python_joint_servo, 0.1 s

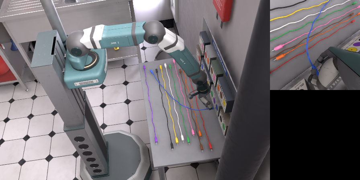R joints 10 77 75 12 -115, 655 -139 108, 37 -62 -69, -2 74 -67, 2, tips 18 34 106, 19 57 108, 7 45 64. Torso joints 900. Camera 324 -976 1359, -4 64 -76, 99 -9 -13
arm.servo_j([0.169, 1.336, 1.305, 0.205, -1.999])
arm.gripper.move(0.002)
arm.move_thumb(0.018, 0.034, 0.106)
arm.move_index(0.019, 0.057, 0.108)
arm.move_middle(0.007, 0.045, 0.064)
torso.move(0.900)

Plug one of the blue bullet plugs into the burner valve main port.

arm.servo_j([0.166, 1.341, 1.293, 0.199, -2.014])
arm.gripper.move(0.000)
arm.move_thumb(0.018, 0.039, 0.104)
arm.move_index(0.019, 0.053, 0.106)
